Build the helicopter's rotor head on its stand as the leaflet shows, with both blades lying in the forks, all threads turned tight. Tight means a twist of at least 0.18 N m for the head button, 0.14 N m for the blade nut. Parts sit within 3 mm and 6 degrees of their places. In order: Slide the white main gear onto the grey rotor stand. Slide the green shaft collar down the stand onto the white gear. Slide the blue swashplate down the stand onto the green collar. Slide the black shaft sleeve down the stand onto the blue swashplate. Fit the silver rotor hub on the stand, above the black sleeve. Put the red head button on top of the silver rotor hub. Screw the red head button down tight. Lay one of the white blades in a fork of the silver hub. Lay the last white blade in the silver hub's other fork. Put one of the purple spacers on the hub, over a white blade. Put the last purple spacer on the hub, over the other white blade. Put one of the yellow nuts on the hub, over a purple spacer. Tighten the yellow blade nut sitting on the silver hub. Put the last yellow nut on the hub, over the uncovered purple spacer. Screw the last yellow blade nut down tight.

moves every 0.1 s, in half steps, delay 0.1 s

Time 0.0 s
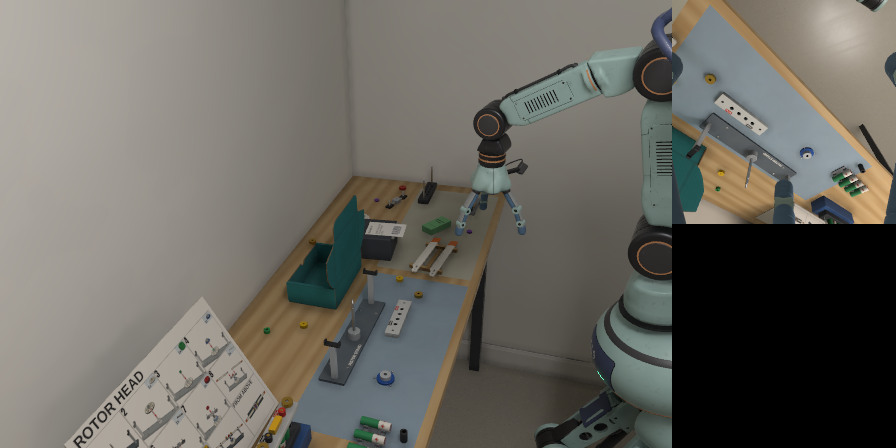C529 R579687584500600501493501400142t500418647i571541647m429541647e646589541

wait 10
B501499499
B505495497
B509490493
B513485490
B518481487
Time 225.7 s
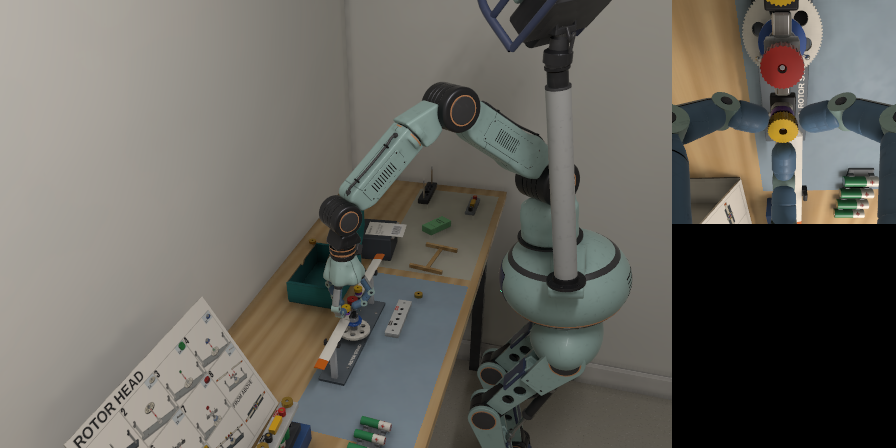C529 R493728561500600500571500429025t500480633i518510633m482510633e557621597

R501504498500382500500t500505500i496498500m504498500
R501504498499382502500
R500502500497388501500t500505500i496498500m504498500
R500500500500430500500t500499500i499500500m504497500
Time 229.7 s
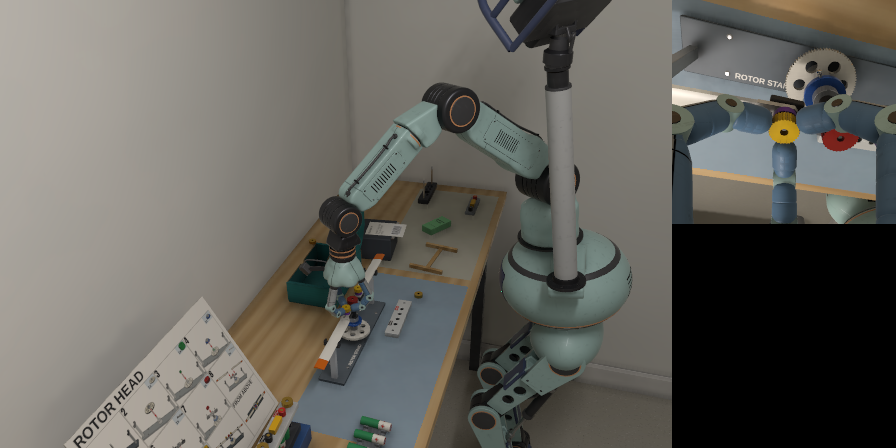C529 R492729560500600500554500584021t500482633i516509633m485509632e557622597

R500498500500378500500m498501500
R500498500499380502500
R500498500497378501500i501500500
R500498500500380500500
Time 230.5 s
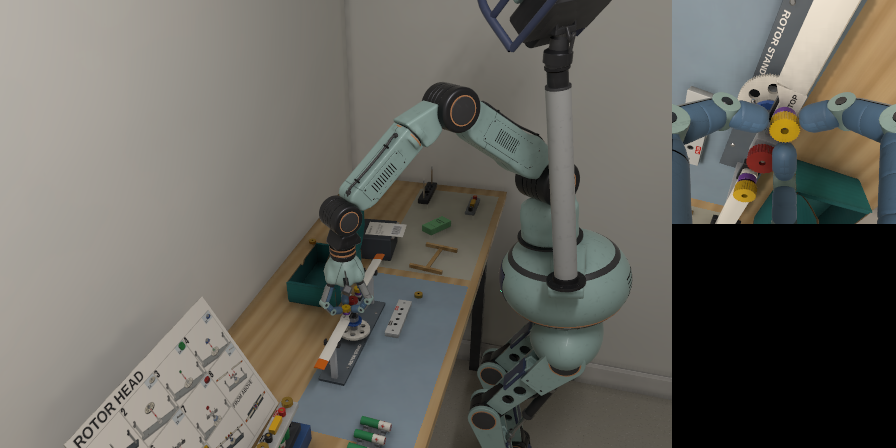C529 R492729560500600500405500532025t500480633i518510633m482511632e557621597

R500500500498382499500
R500500500498382499500
R500500500499380502500
R500500500499378502500
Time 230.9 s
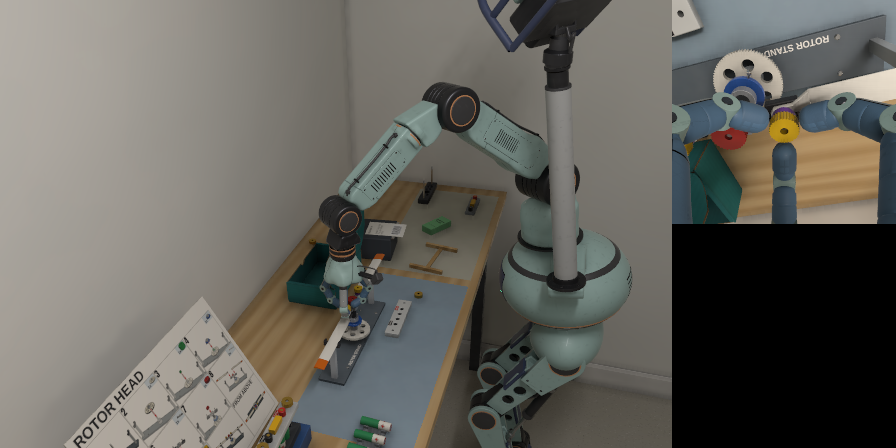C529 R492729560500600500416500446025t500480633i518510633m482511632e557621597

R500500500500382500500
R500500500500382500500
R500500500500380500500
R500500500500378500500
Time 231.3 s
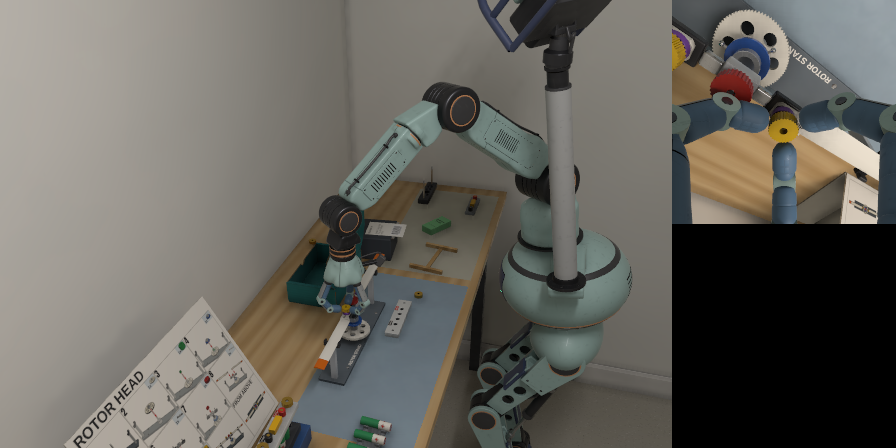C529 R492729560500600500490500401025t500480633i518510633m482511632e557621597

R500500500499382502500
R500500500499382502500
R500500500500380500500
R500502500500382500500
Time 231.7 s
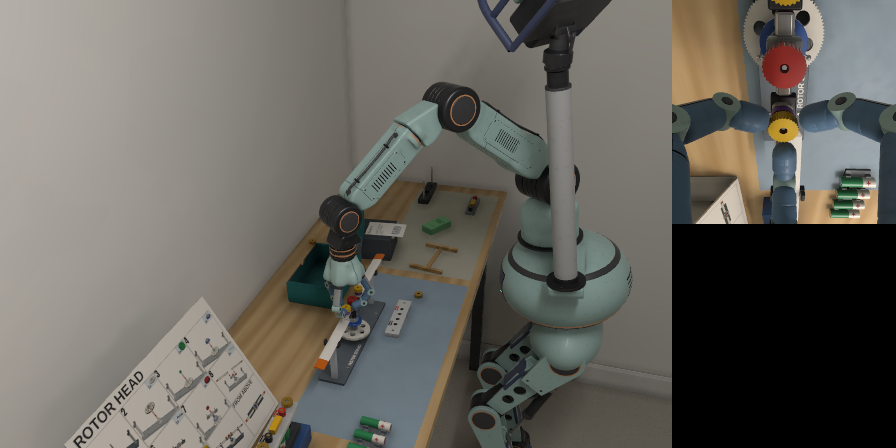C529 R492728561500600500571500430025t500480633i518510633m482511632e557621597

R500502500499380502500t500505500i495498500m504497500
R500502500499380502500
R500502500500388500500t500505500i495498500m504497500
R502502501500432500500t500499500i500499500m502499500
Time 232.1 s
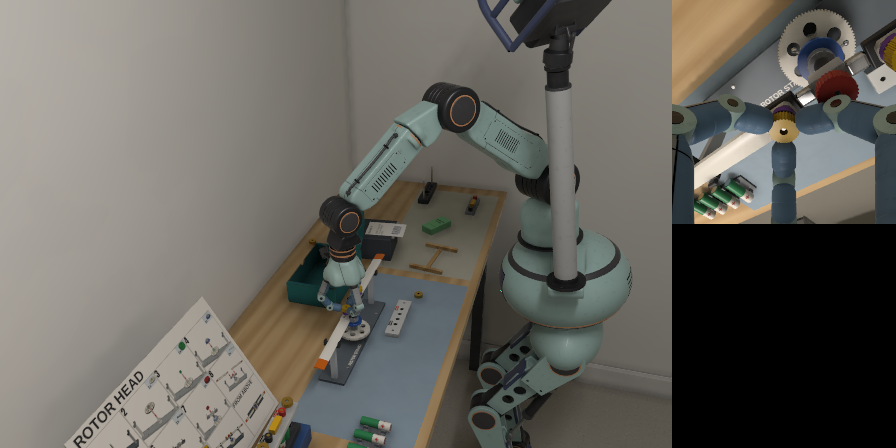C529 R492729561500600500598500521018t500483633i514509633m485508633e557622597

R503502499500476500500t500502498i498498498m503499498
Rt500504497i495496496m505498496
R500500500t500506496i493495495m507497495
R500500500500508500500t500507496i491495494m508496495
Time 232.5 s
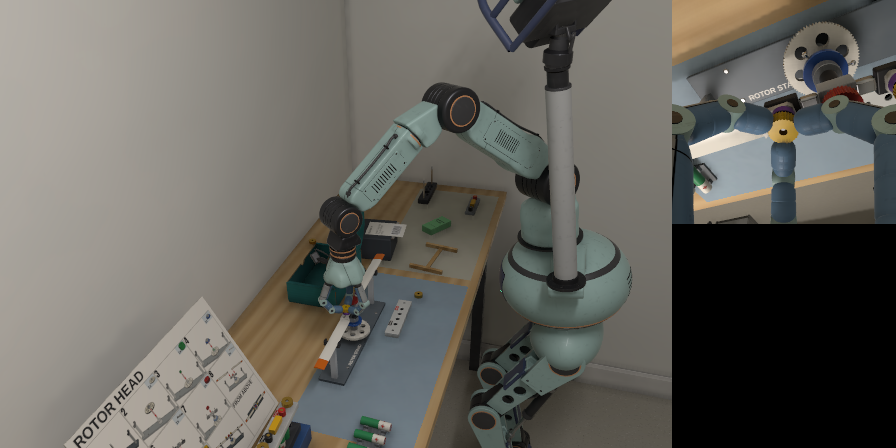C529 R493729560500600500595500532016t500483633i514508632m486508632e557622597

R500500500500550500500t500511493i486492490m513493491
R500500500500594500500t500514491i483490486m517491487
R500498500500616500500
R500498500500620500500m516490487
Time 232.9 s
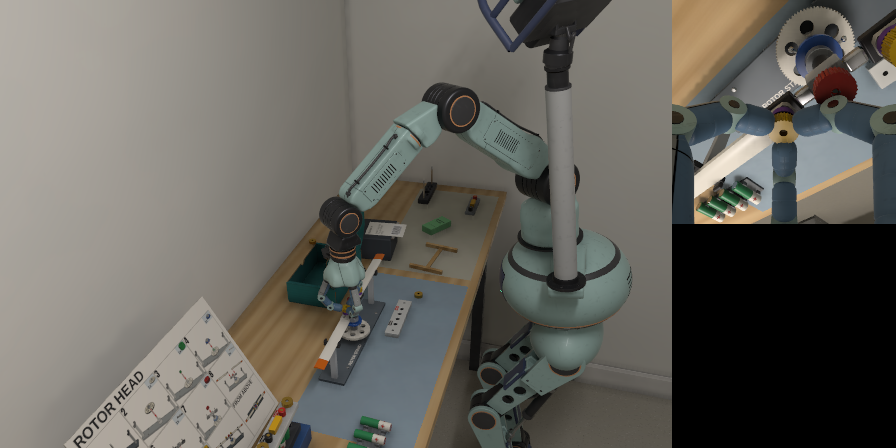C529 R492729560500600500597500474015t500484632i513508632m487508631e557622597

R500498500501622498500i482490486
R502498501501620498500
R502498501500620500500
R502498501500618500500
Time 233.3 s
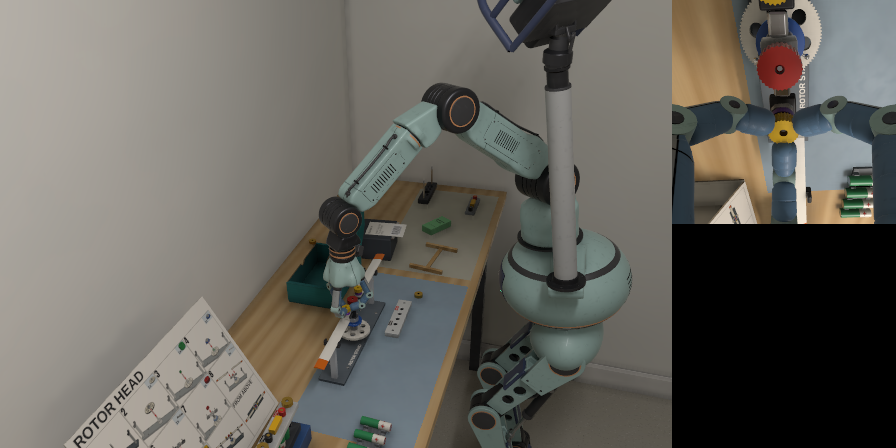C529 R492729560500600500549500413015t500484632i513508632m487508631e557622597

R502498501501618498500
R502498501501618498500
R502498501500618500500
R502498501500620500500
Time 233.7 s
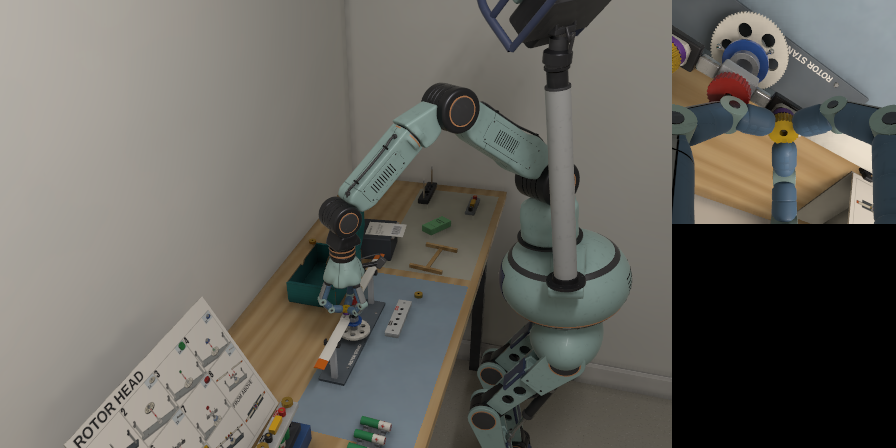C529 R492729560500600500463500407015t500484632i513508632m487508631e557622597

R502498501501620498500
R502498501501620498500
R502498501500620500500
R503498499500620500500
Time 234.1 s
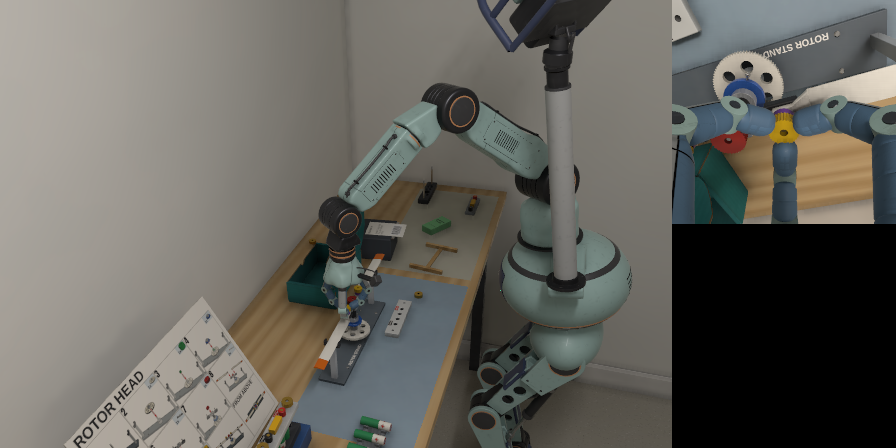C529 R492729560500600500404500471015t500485632i513508632m487508631e557622597

R503498499500620500500
R503498499501620498500
R501498498501620498500i482490485m515488487
R500500500500622500500i481492484m514485486
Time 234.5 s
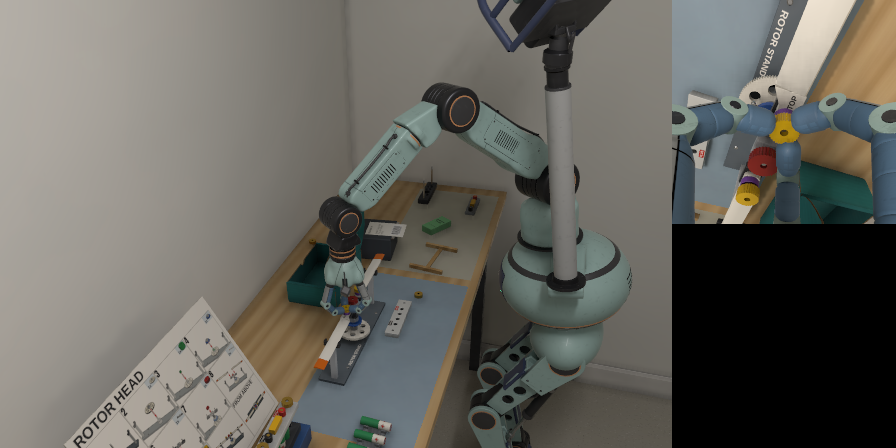C529 R492729560500600500418500557015t500485632i515506632m488511632e557622597

R502500501500622500500
R502498501500622500500i479495484m513483486
R502498501501622498500
R503498499501614498500
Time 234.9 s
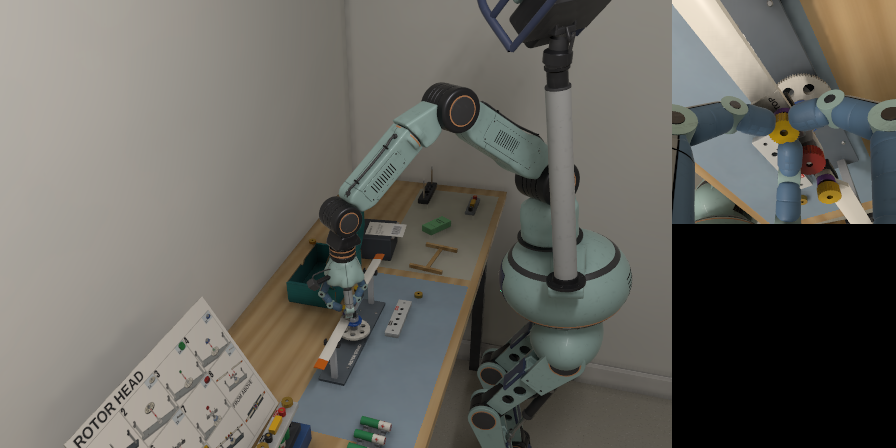C529 R492729560500600500494500600016t500485632i516503632m489511632e557621597

R502500501500588500500i478498485m512482486
R503500499500558500500i477500485m511479486
R503500499500544500500t500513490i477503485m510477485
R503500499500540500500
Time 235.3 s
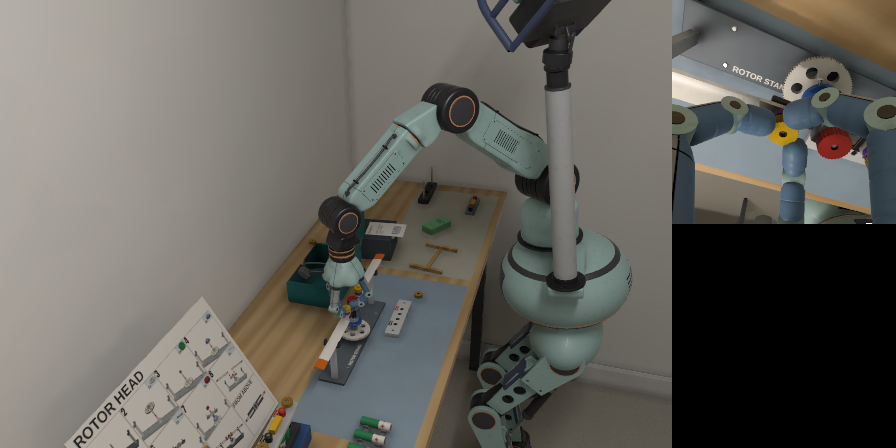C529 R492729561500600500550500587016t500485632i515499631m491515632e557622597

R503500499500484500500i478505486m509475485
Ri478507487m508473485
hold
Ri478507487m509473484
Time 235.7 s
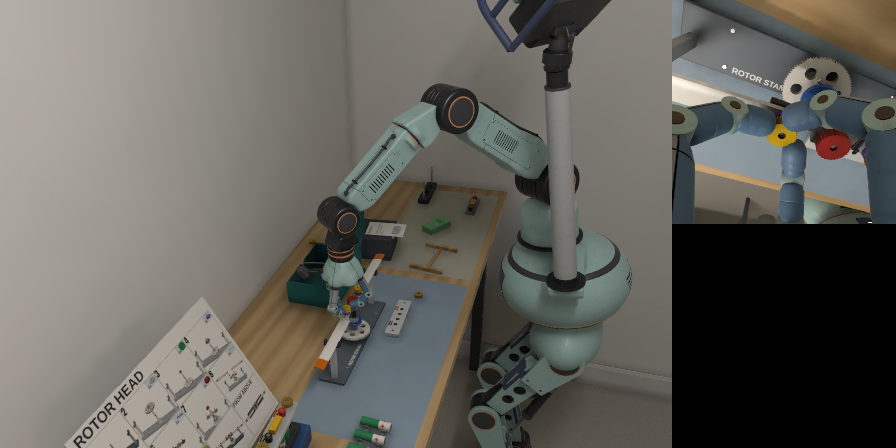C529 R492729561501600500548500588015t500485632i514500631m489515632e557622597

hold
Rt500508495i487503493m507484492
R505498498t500501500i499500500m501498500
R505494498t500498500i502501500m499501500
R505490498t500496500i504502500m496502500
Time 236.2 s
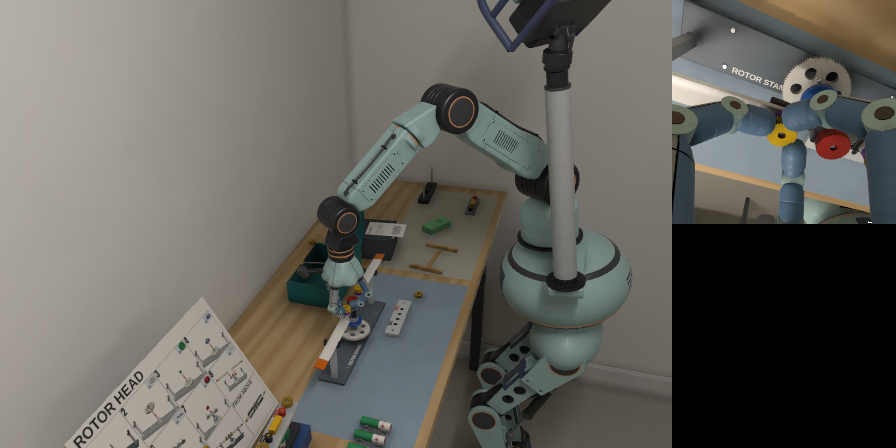C529 R492729561501600500548500588016t500485632i514500632m489515632e557622597

R504478500t500496499i503503499m495502500
R504464501i502502499m498501500
R509446505t500491500i508508500m492502500
R519432511t500489502i509510501m490501501
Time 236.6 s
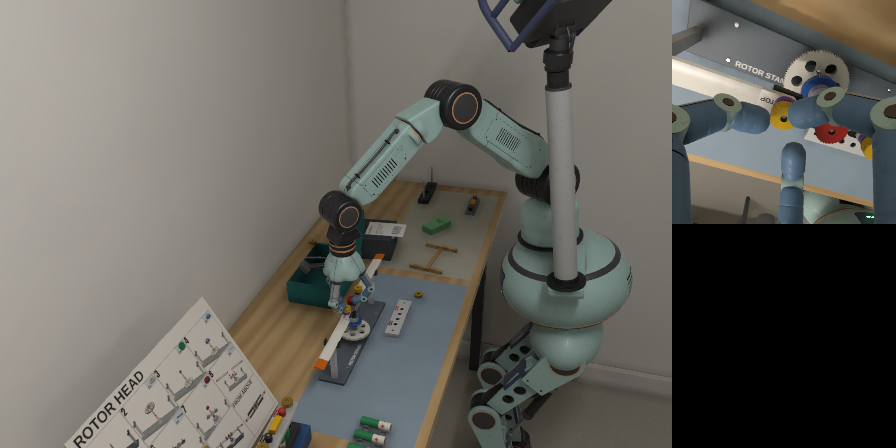C529 R493724561500600500548500588024t500480632i518502631m485517632e559619598

R532424516t500491501i507510501m490500500
R543422522t500496500i504507501m494499500
R549432524500500500500m497498500
R545446523
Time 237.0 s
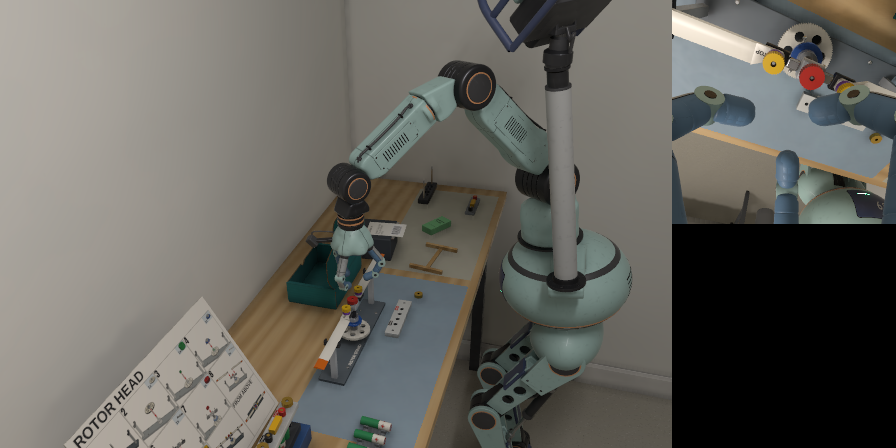C529 R499709564500600500548500588043t500470633i526513632m475517632e568609603

R536464518i500501500
R524478511
R512490507
R505496504
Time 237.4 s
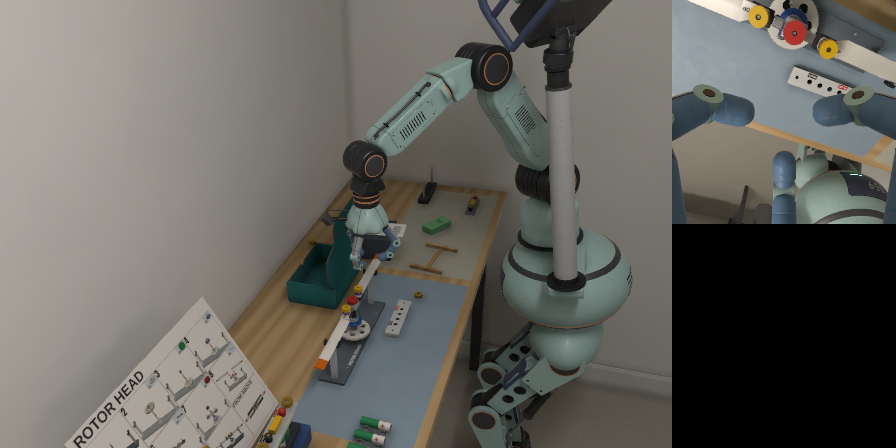C529 R507700568499600499548501588044t500470633i526515633m474515633e576602608

hold
R500500500
hold
hold
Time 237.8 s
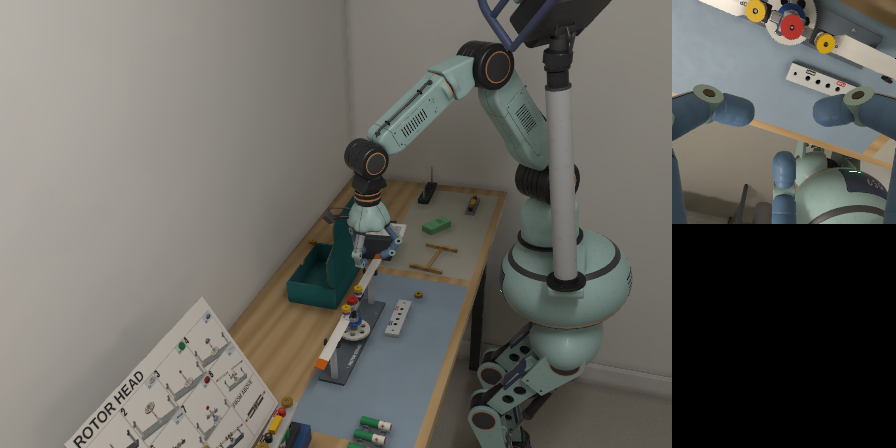C529 R508699569500600500548500588044t500470633i526515633m474515633e577602608

hold
hold
hold
hold
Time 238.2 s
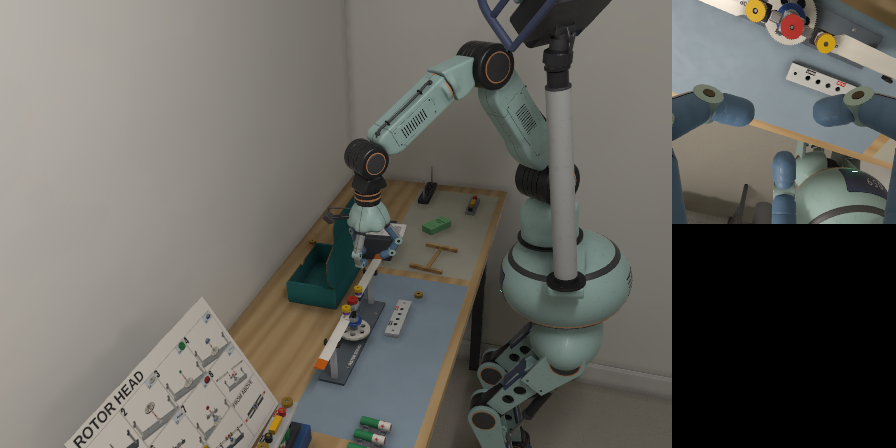C529 R508699569500600500548500588044t500470633i526515633m474515633e577602608

hold
hold
hold
hold
